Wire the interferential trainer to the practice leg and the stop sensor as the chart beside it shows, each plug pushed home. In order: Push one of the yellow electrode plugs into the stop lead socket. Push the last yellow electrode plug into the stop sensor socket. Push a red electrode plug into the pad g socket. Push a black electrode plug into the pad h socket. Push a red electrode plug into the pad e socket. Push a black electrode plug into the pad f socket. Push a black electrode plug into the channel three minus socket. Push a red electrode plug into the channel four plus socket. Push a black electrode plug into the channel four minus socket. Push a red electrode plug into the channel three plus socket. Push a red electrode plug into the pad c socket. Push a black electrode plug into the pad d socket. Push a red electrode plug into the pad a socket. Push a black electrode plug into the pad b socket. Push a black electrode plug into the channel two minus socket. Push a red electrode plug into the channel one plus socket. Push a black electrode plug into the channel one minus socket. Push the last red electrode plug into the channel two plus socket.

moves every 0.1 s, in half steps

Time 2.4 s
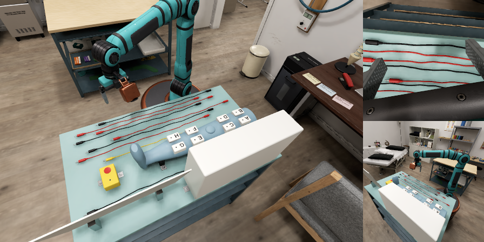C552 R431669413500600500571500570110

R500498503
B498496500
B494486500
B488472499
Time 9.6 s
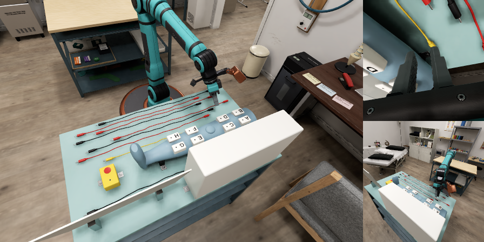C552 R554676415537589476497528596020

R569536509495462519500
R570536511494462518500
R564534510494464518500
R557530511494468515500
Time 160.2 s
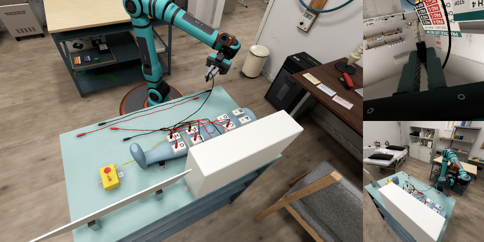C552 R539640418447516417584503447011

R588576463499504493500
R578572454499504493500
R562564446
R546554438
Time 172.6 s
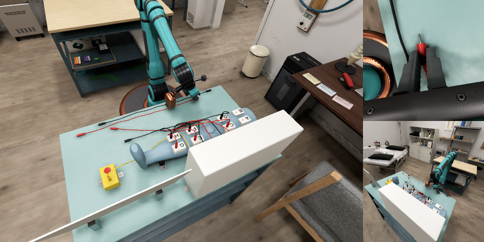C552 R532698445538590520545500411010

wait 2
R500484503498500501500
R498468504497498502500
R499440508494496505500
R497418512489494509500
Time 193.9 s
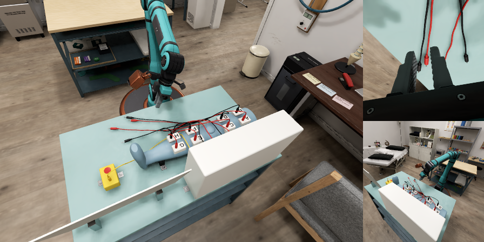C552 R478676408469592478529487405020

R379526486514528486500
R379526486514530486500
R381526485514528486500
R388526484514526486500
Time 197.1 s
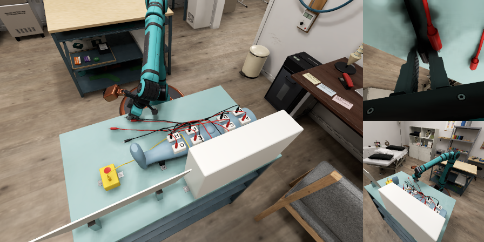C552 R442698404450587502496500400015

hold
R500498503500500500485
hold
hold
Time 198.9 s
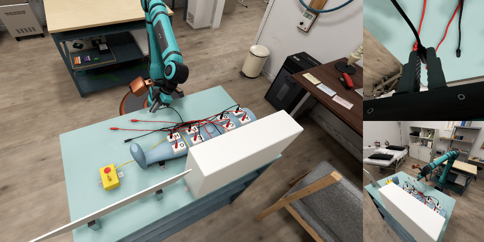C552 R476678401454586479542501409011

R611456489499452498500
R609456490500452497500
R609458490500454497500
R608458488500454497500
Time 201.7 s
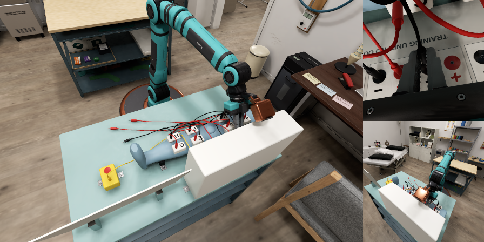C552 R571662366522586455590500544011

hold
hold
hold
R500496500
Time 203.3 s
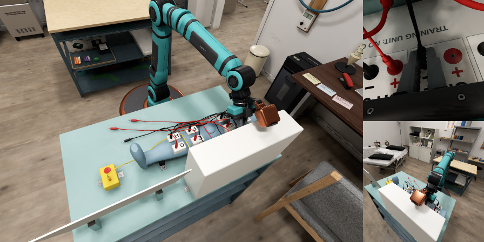C552 R574662361522587455590500544011

R506498485
R508498484
hold
R507498487
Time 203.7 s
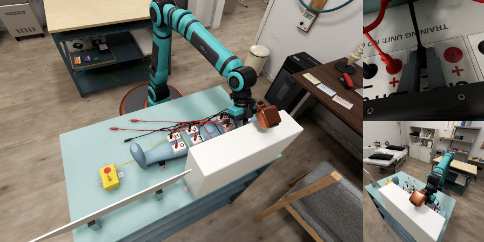C552 R574662360522587456590500544011

R500498500497500500500
hold
hold
hold
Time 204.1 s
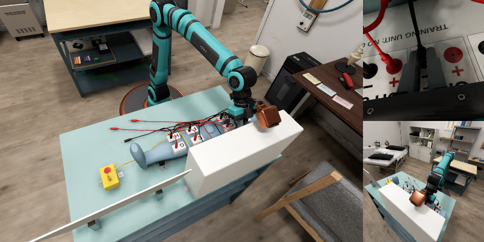C552 R574662360521587456590500544011

hold
hold
R498496501500500500500
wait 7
R498496501500500500510
R498496501499500498500
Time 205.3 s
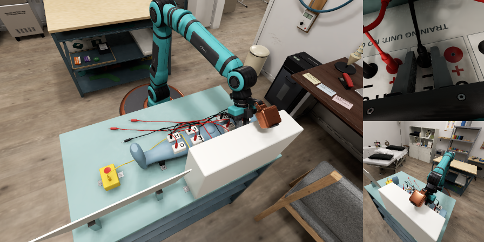C552 R574662360521587456590500544021

R500496500496500498500
R501498502
hold
R500496503499500498500
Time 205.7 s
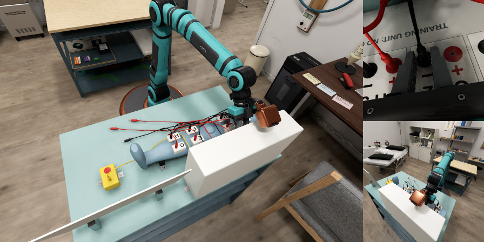C552 R574662360522586455590500544021

R497492505
R493482511
R489472521500504500500
R481454538502510499500
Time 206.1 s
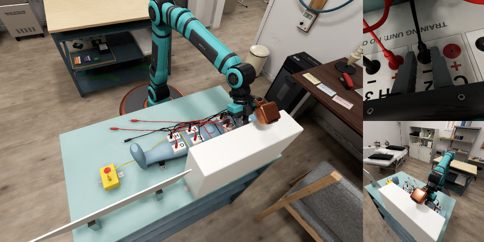C552 R573660362522586455590500544021

R474442554503518498500
R465436569505528496500
R459438573508536497500
R449452571508540497500
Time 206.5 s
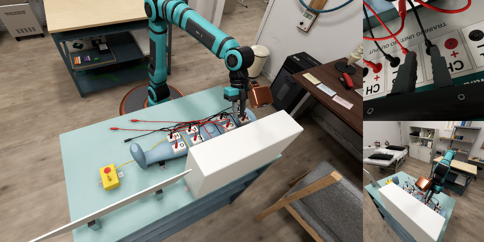C552 R567648374516587454596496526021

R436470561509542495500
R422494546509542495500
R409512533509544495500
R401526522508544497500
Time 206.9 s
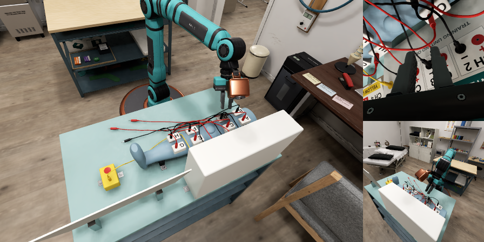C552 R552648382507589456600492499021

R395534519508544497500
R394534517508542497500
R396536516508542497500
R396536516508542497500
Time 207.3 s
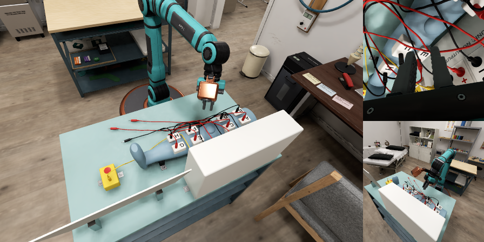C552 R536654384499591459597490476021

R396536516509542498500
R396536516509542495500
R396536516509544495500
R394536517509544495500
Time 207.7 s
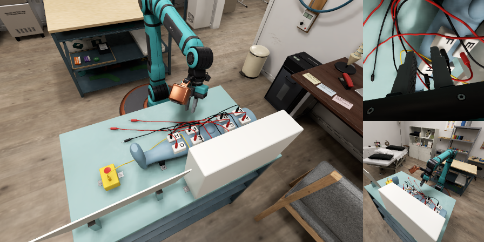C552 R515661387491594466584489448021

R394536517509544498500
R394536517509542498500
R394536515508542497500
R394536515508542497500
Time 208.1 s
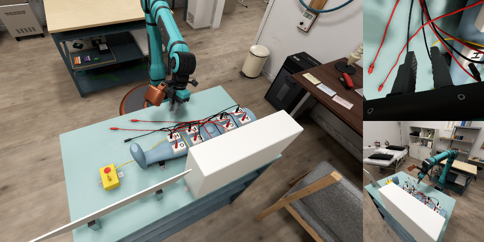C552 R496668390486596474567490427021

R394536515508542497500
R396536516509542498500
R396536516508544497500
R396536516508544497500
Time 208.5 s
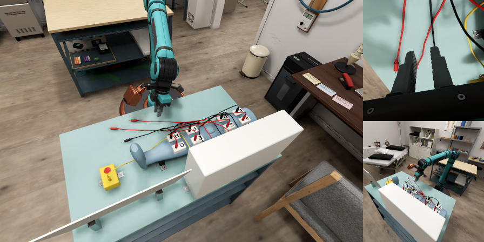C552 R478675393483597483545492411021

R394536517509542495500
R393534516510542497500
R394534515509542498500
R402534514508540497500
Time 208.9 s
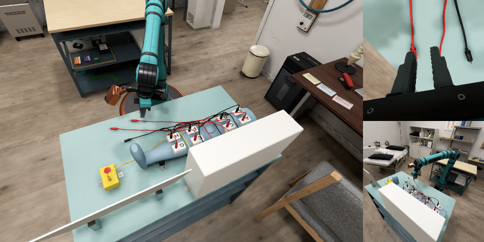C552 R459682396482598493520497402021

R413530513506534498500
R433522512506526498500
R455514508504518499500
R475506504503510500500
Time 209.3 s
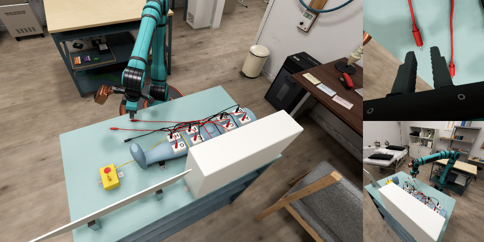C552 R448686397484599499504500400021

hold
hold
hold
R500500503499500506494
R501504504499500511500
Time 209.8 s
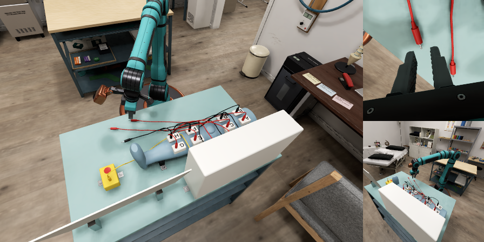C552 R447686397483599500503500400021

R501512507498500520500
R501516507498498527500
R499522508500498533500
R501524507500498536500
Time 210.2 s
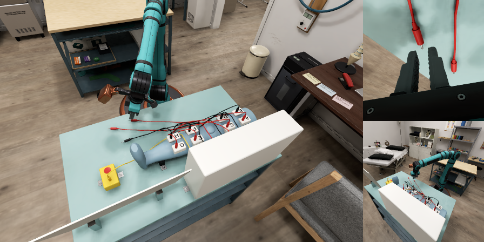C552 R447689398468595499503500400015

R502526509498500532500
R503526508498500527500
R505526506499500518500
R507526502
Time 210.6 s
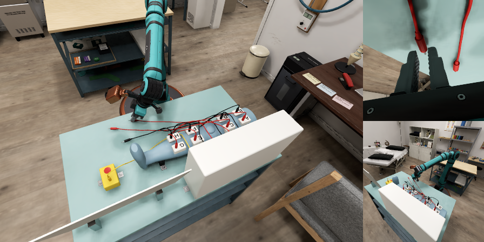C552 R447694399452588498504500400015

R507522502499500506500
R505514503
R502506503
hold
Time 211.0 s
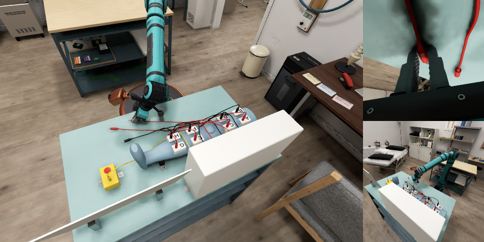C552 R449698399449586498504500400015

hold
R500498503499500498485
hold
hold
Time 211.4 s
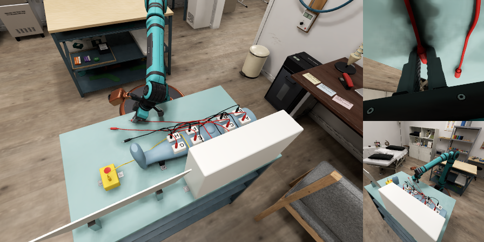C552 R449698399450587498504499400011

hold
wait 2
R503486500500498500500
R508472501500496500500
R525454503500490500500
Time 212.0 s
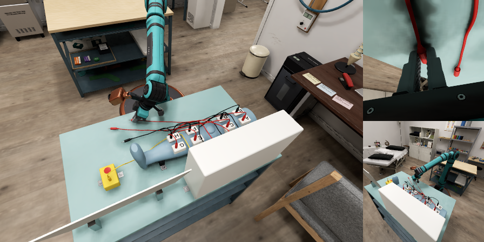C552 R449696399450587497505500400011

R548444506500484500500
R579442506500474500500
R603448508500466500500
R619454508500460500500
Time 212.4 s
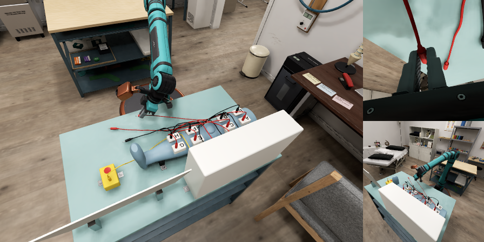C552 R461687400450586490519500402011

R626456508499458498500
R627458506500456497500
R629458508500456497500
R629458508502454499500
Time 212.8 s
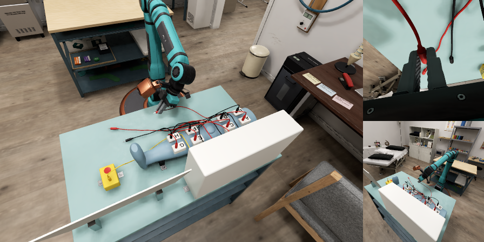C552 R484679401454586478544500410011

R629458508499454498500
R627458506499454498500
R629458505499454498500
R631456504502454499500
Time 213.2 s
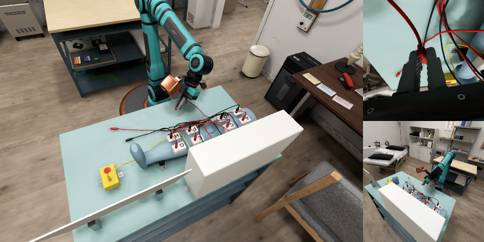C552 R507672402462586465567500426011

R631456504502454499500
R631456504500454497500
R629456502500454497500
R629456502499454498500
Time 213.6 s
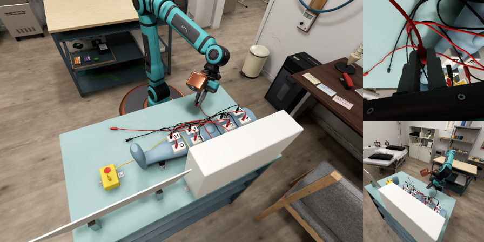C552 R530664402473586457585500448011

R628458501499454498500
R628456501499454498500
R628456501500452497500
R628456498502452499500
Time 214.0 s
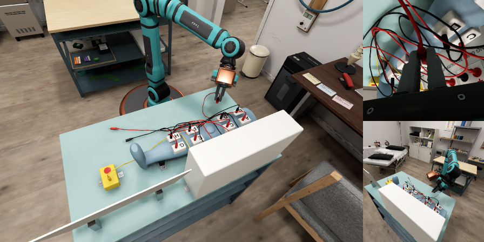C552 R550657402485586451596500470011

R628456498502452499500
R627456496499454498500
R627458496499454498500
R617468489499456498500
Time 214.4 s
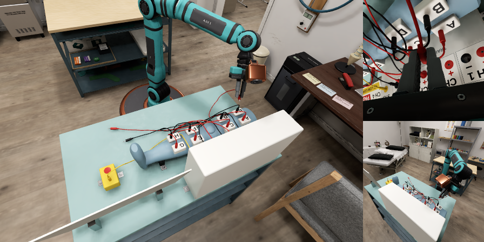C552 R576649402501586449600501503011

R605480481500456497500
R581502467500460497500
R559520456500464497500
R539538446499470498500
